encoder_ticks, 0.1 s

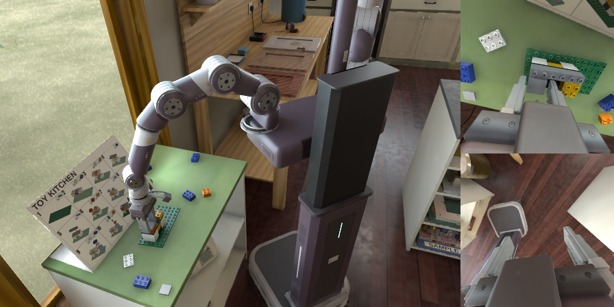R joints 46 13 17 125 0 26 -46, 261 -397 305, 0 0 -100, 0 -100 0, 94. L joints 89 54 38 61 0 26 -35, 70 624 81, 0 0 -100, 80 -60 0, 40. Torso joints 818. Base. Camera -754 634 945, 74 -30 -60, -41 -91 -5
2572,2191,2236,3472,2048,2341,1524,94,3056,2664,2483,2747,2044,2348,1650,40,818,0,0,2048

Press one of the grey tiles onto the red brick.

2572,2192,2236,3472,2048,2341,1523,94,3056,2664,2484,2747,2044,2347,1650,40,818,0,0,2048
